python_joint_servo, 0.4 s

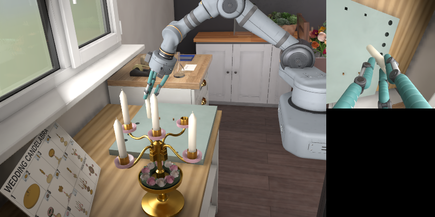R joints 73 -69 45 80 -8 35 19, 671 -187 244, 43 -2 -90, 49 85 21, 25. Torso joints 796. Camera 263 933 746, 27 -86 -43, -96 -27 -7
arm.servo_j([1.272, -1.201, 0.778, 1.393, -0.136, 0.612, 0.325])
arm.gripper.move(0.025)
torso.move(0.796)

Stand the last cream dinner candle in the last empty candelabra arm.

arm.servo_j([1.367, -1.399, 0.534, 1.614, -0.034, 0.661, 0.126])
arm.gripper.move(0.017)
